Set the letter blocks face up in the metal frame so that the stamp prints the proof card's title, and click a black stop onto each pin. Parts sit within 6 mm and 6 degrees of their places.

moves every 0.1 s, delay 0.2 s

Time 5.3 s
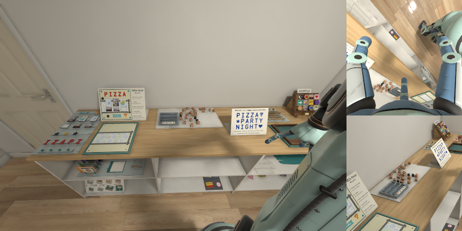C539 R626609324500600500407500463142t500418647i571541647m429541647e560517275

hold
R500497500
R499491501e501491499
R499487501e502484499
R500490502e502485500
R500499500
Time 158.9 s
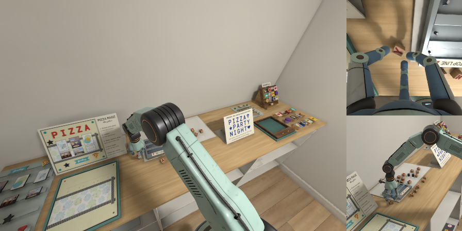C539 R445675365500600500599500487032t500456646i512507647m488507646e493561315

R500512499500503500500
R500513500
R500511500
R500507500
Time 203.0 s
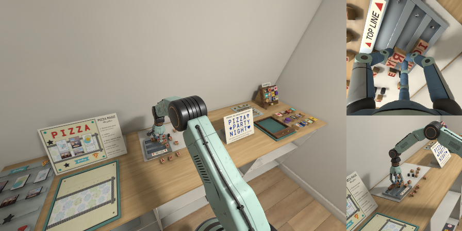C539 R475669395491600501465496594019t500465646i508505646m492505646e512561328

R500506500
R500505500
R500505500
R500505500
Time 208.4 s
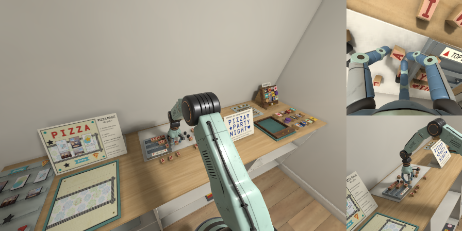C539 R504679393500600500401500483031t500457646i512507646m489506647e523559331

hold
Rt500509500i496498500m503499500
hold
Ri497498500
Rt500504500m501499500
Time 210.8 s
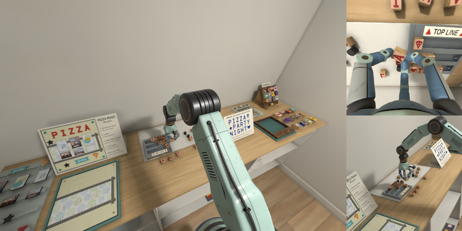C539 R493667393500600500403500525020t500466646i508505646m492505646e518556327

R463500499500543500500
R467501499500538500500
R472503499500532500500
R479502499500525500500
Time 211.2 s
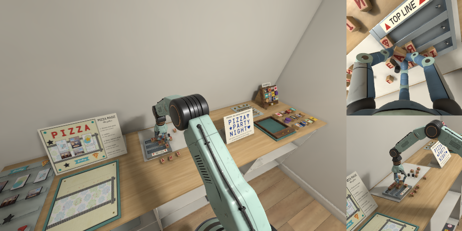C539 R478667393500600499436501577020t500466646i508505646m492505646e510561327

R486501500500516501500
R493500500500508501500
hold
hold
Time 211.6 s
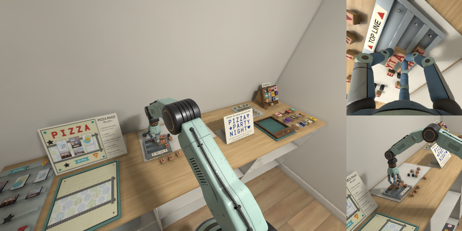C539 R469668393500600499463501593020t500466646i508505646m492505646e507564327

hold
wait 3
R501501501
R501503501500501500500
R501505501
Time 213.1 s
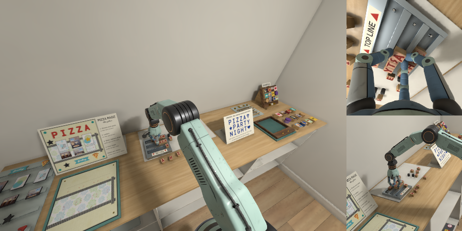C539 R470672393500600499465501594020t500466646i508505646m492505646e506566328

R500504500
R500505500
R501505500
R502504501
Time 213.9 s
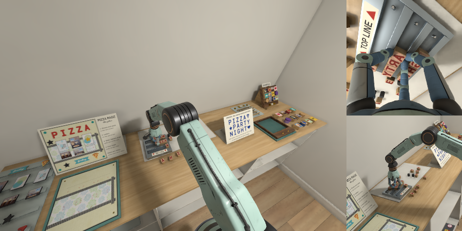C539 R470675393500600499465501594020t500466646i508505646m492505646e506568329

hold
hold
Rt500488500i506503500m494503500
Rt500481499i509505499m491505499
Rt500478498
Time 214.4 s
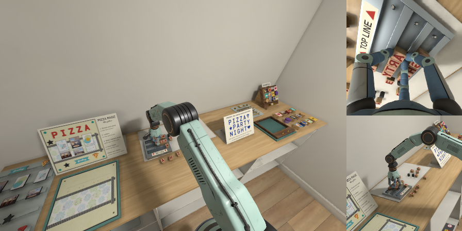C539 R470676393500600499465501594020t500465646i508505646m492505646e506568329

Rt500496500i507505501m493505501
Rt500508501i503504503m497505503
Rt500511501i497502503m502503503
Rt500507500i490499501m509500501
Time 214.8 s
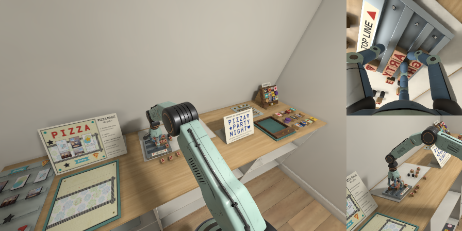C539 R470676393500600499465501594042t500448645i516508645m484508644e506568329

Ri489499500m511500500
Rt500502500i488498498m512499499
Ri492498498m509499499
Ri500499498m503499498
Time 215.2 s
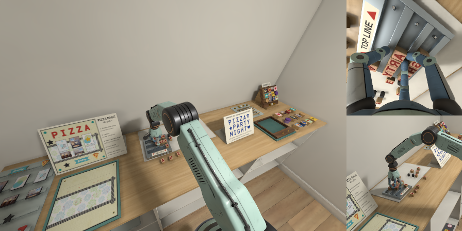C539 R470676393500600499465501594026t500458646i508507647m492507646e506568329

Rt500499500i504500499m497500499
Rt500499501i504501500m495500500
R500498500i503501501
R500492500i504501501m494501501
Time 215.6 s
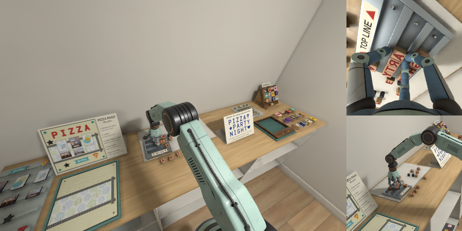C539 R470676393500600499465501594025t500458646i509506646m493506646e506568329

R500488499500498500500m496501501
R502489495500491500500i501500500m499501500
R503492491500481500500m501500500
R505494486500469500500
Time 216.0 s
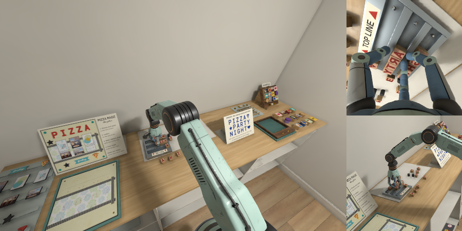C539 R470672393500600499463500593032t500457647i512507647m487507647e507565328

R507497482500460500500
R508499480500454500500
R508500478500451500500
R508500478500450500500
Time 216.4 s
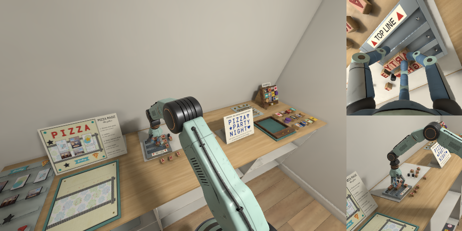C539 R473670386500600500423500564031t500457647i512507647m488507647e508558324

R509500478500449500500
R509500478500448500500
R509500477500449500500
R508500477500450500500
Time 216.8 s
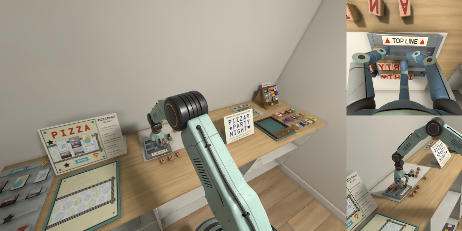C539 R476670378500600500400500503031t500457647i512507647m488507647e510552320

R508499478500450500500
R508500478500450499500
R508501478500450499500
R509502478500449500500
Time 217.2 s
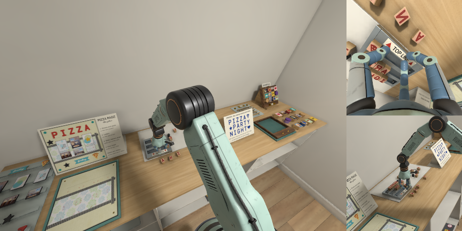C539 R480670367500600500431500427031t500457647i512507647m488507647e512545315

R509504479500451500500
R508509480500455500500
R506512483500463500500
R504508489500473500500
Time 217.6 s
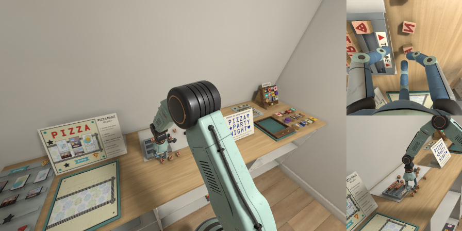C539 R483672358500600500499500400031t500457647i512507647m488507647e513542311

R503504493500483500500
R501501497500492500500
hold
hold
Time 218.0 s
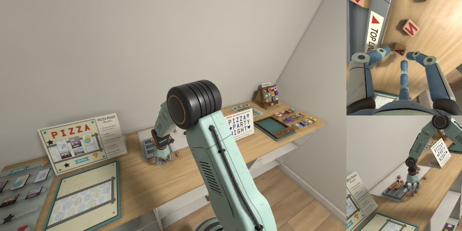C539 R485675353500600501534501406031t500457647i512507647m488507647e512541311

R500500499
hold
R500500500
hold
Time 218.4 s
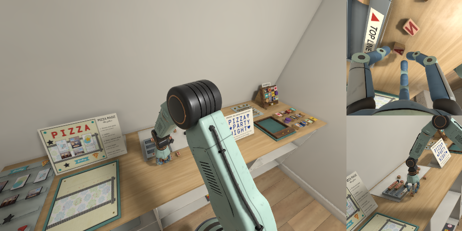C539 R485675353500600500534500406031t500457647i512507647m488507647e512541311

hold
R501504501
R501508501499500500500
R501511501
R501512500
R500510500
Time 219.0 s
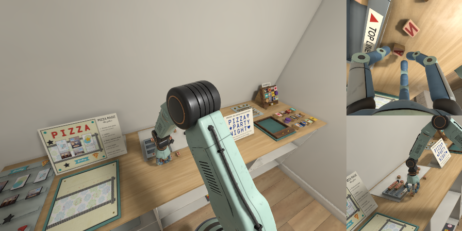C539 R485677353500600500534500406031t500457647i512507647m488507647e512543313

R500507500
hold
hold
hold
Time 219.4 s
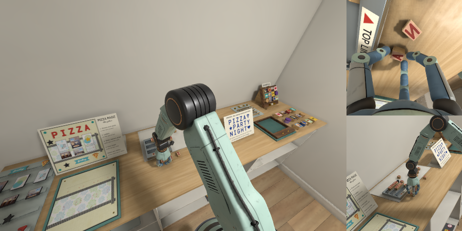C539 R485681353500600499534499406031t500457647i512507647m488507647e511545314

Rt500509500i496498500m503498500
hold
hold
Rt500504500m502499500
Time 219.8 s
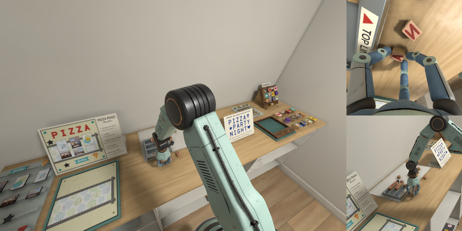C539 R485681353500600500534500406026t500462647i511506647m489506647e511545314

Rt500505499m503498499
Rt500506498i498498499m505496498
Rt500507497i498497498m505495497
Rt500508497i498496498m505494497
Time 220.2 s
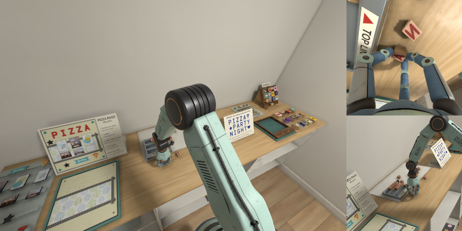C539 R485681353500600500534500406021t500465647i509506647m491506647e511545314

Rt500508497i498495498m504492496
hold
hold
R500492500
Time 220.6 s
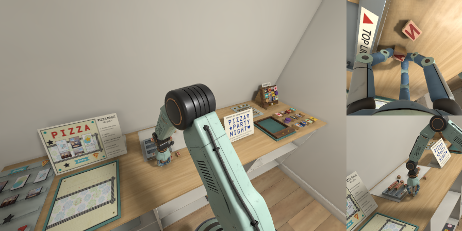C539 R485681353500600500534500406020t500466646i509505646m493506646e511545314

R500484500
R500477500
R500473500500501500500
R500477503500508500500
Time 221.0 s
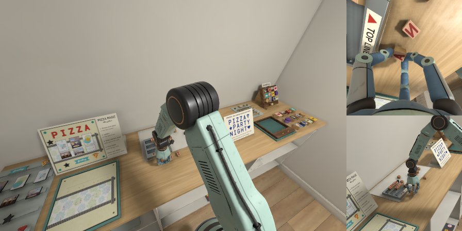C539 R485675353500600500534500406020t500465646i509505646m493506646e513542311

R500486506500518500500
R499492511500529500500
R499496514499538500500
R499499517499545500500
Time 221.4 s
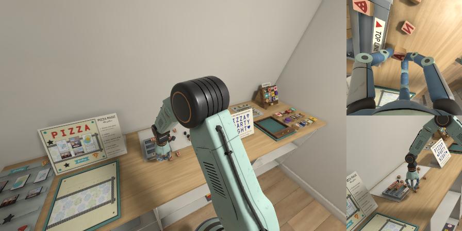C539 R485667356500600500509500400020t500465646i509505646m493506646e515538309

R499499518500548499500
R498500518500550499500
R499500518500550500500
R499500519500551500500
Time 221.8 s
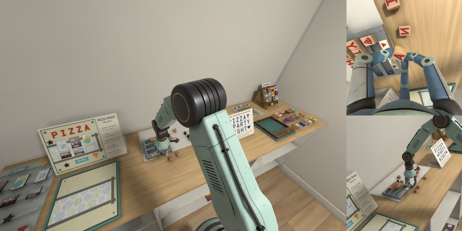C539 R485667363500600500443500418020t500465646i509504646m493506646e515541312

R499500518500551500500
R499501518500551500500
R499500518500550500500
R499500518500550500500
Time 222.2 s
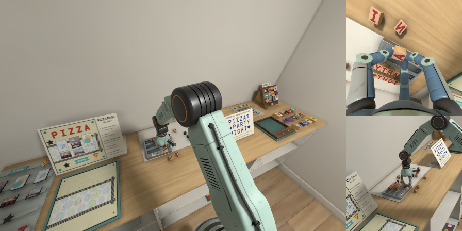C539 R485667371500600499402500479020t500465646i509504646m493506646e515545316

R499500518500550500500
R499501518500551500500
R498501518500550500500
R498502516501545500500
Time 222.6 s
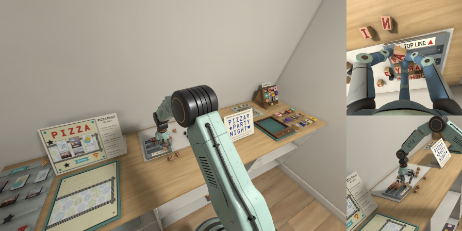C539 R484667379500600499414500552020t500465646i509504646m493506646e514549320

R499502514500539500500
R500501511500529500500
R500501507500519500500
R500500503500510500500
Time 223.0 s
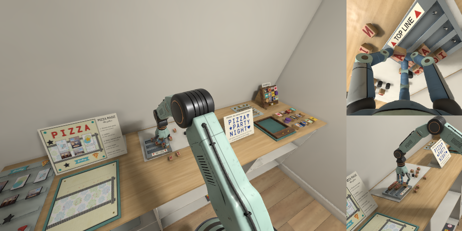C539 R484668385500600500456500590020t500465646i509504646m493506646e514553323

R500500501500504500500
hold
hold
hold
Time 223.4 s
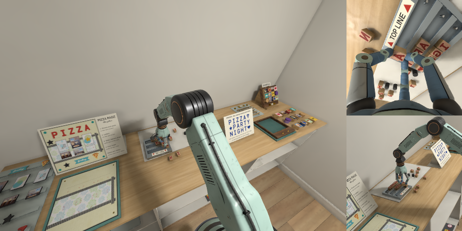C539 R484668386500600500465500594020t500465646i509504646m493506646e514554324

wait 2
R501500500501503500500
R503500501502509501500
R504501501502510501500
R502503501
R500504500
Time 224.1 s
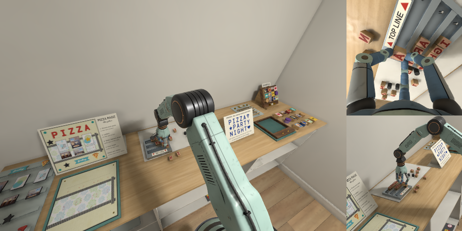C539 R485668386499600502474498597020t500465646i509504646m493506646e515553323

R500504500
R500505500
R500505500
R500505500
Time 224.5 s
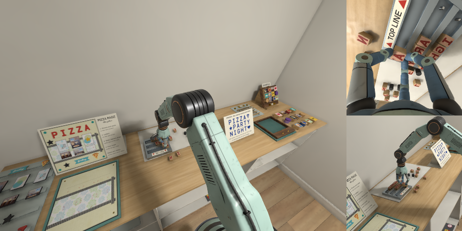C539 R485670386499600502475498597020t500465646i509504646m493506646e515553324

R500505500
R500505500
R500505500
R500504500
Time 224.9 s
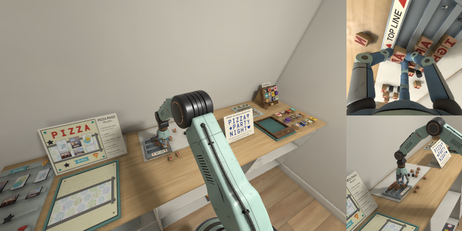C539 R485672386499600502475498597020t500465646i509504646m493506646e514555324

R500504500
R500504500
R501505500
R502505501
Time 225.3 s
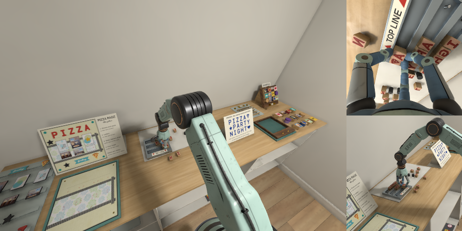C539 R485674386499600502475498597020t500465646i509504646m493506646e514556325

hold
R501502500
hold
hold
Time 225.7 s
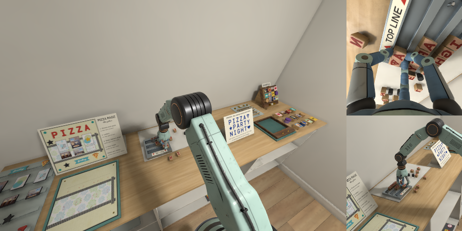C539 R486675387499600502475498597020t500465646i509504646m493505646e514556326

R500500500
hold
Rt500489500i505503500m495503500
Rt500482499i508505499m492505499
Rt500478498i509505499m491505499
Rt500495500i508505501m495503501
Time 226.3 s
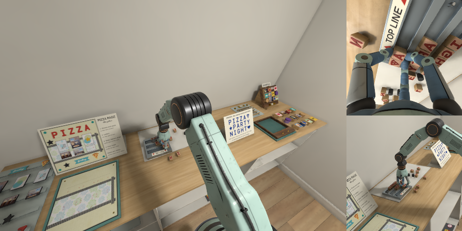C539 R486676387499600502475498597025t500460646i510505646m492506646e514556326

Rt500507501i506505503m501499501
Rt500511501i500503504m504498501
Rt500507500i493501501
Rt500504500i489500500
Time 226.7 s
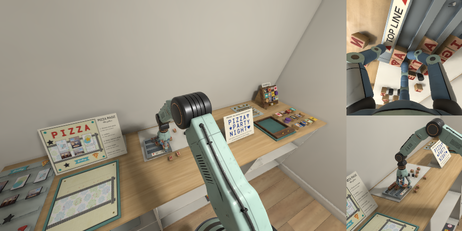C539 R486675387499600502475498597038t500453646i516507645m486509646e514556326

Ri488501500
Rm501499500
Ri498501501
Ri507501500
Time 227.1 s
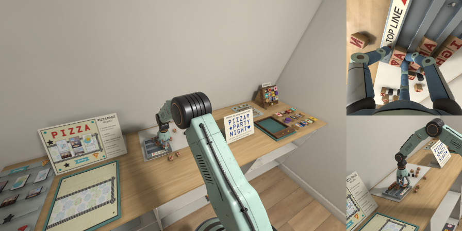C539 R486676387499600502475498597026t500458646i505506647m489508646e514556326

Ri511501500
R500497500i512499500
R500491500i512499499
R504488502500504500500i508500499
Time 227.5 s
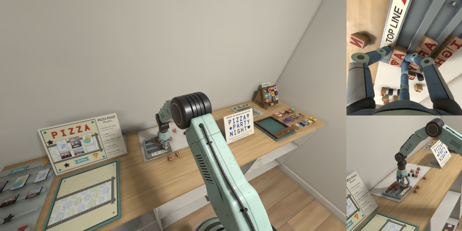C539 R486676387499600502475498597027t500458646i508506646m489507646e514556326

R514489505500510500500t500499500i499502500m499500500
R527493510499518500500i495502501
R539497514499528501500i494501501
R549498518499535501500
